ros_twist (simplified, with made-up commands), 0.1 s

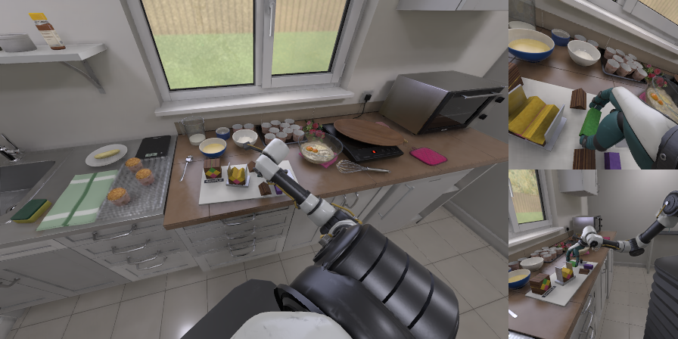R 477 -449 987, 19 16 -97, 66 -75 0, 56, tips 15 9 125, 24 80 126, 6 80 125, -10 41 61, -21 40 55. Base. Head -40 43. Camera 57 -58 1527, 55 -47 -69, -64 -77 0

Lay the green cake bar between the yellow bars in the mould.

twist: {linear: {x: 0.026, y: 0.046, z: 0.163}, angular: {x: 0.35, y: -0.41, z: 0.03}}
gripper: {position: 0.041}
thumb: {thumb_x: 0.000, thumb_y: 0.000, thumb_z: 0.000}
index: {index_x: 0.000, index_y: 0.000, index_z: 0.000}
middle: {middle_x: 0.000, middle_y: 0.000, middle_z: 0.000}
ring: {ring_x: 0.000, ring_y: 0.000, ring_z: 0.000}
little: {little_x: 0.000, little_y: 0.000, little_z: 0.000}
cmd_vel: {linear: {x: 0.000, y: 0.000}, angular: {z: 0.00}}
head: {pan: 0.00, tilt: 0.00}
